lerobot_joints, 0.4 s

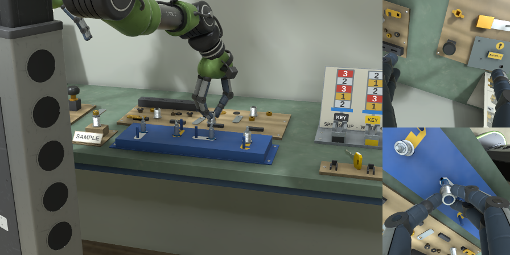R joints -11 -30 108 -20 -48 -144, 298 -202 89, -8 2 -100, -96 27 9, 9, tips 0 -13 145, 12 14 146, -12 12 147. L joints 14 -30 130 -31 -110 -77, 243 296 216, 8 -12 -99, -57 81 -15, 126, tips 0 75 145, 12 -74 147, -12 -74 147. Torso joints 833. Base. Camera -737 -1037 552, 70 62 -35, 65 -76 -1
{"right_j1.pos": -11.0, "right_j2.pos": -30.2, "right_j3.pos": 108.4, "right_j4.pos": -20.2, "right_j5.pos": -47.9, "right_j6.pos": -144.0, "right_grip.pos": 7, "right_thumb_x.pos": 0.0, "right_thumb_y.pos": -13.0, "right_thumb_z.pos": 144.9, "right_index_x.pos": 11.5, "right_index_y.pos": 14.5, "right_index_z.pos": 145.9, "right_middle_x.pos": -11.5, "right_middle_y.pos": 11.7, "right_middle_z.pos": 146.6, "left_j1.pos": 13.7, "left_j2.pos": -29.8, "left_j3.pos": 130.1, "left_j4.pos": -31.3, "left_j5.pos": -109.7, "left_j6.pos": -77.2, "left_grip.pos": 100, "left_thumb_x.pos": 0.0, "left_thumb_y.pos": 75.2, "left_thumb_z.pos": 145.4, "left_index_x.pos": 11.5, "left_index_y.pos": -74.1, "left_index_z.pos": 146.5, "left_middle_x.pos": -11.5, "left_middle_y.pos": -74.1, "left_middle_z.pos": 146.5, "t1.pos": 833.3, "forward.pos": 0.0, "left.pos": 0.0, "turn_left.pos": 0.0}

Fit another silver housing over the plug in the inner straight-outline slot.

{"right_j1.pos": -11.0, "right_j2.pos": -29.1, "right_j3.pos": 104.5, "right_j4.pos": -21.0, "right_j5.pos": -45.2, "right_j6.pos": -142.8, "right_grip.pos": 0, "right_thumb_x.pos": 0.0, "right_thumb_y.pos": -5.5, "right_thumb_z.pos": 141.9, "right_index_x.pos": 11.5, "right_index_y.pos": 8.6, "right_index_z.pos": 143.5, "right_middle_x.pos": -11.5, "right_middle_y.pos": 5.0, "right_middle_z.pos": 144.3, "left_j1.pos": 13.8, "left_j2.pos": -29.8, "left_j3.pos": 130.1, "left_j4.pos": -31.3, "left_j5.pos": -109.7, "left_j6.pos": -77.2, "left_grip.pos": 100, "left_thumb_x.pos": 0.0, "left_thumb_y.pos": 75.2, "left_thumb_z.pos": 145.4, "left_index_x.pos": 11.5, "left_index_y.pos": -74.1, "left_index_z.pos": 146.5, "left_middle_x.pos": -11.5, "left_middle_y.pos": -74.1, "left_middle_z.pos": 146.5, "t1.pos": 833.4, "forward.pos": 0.2, "left.pos": 0.0, "turn_left.pos": 0.0}
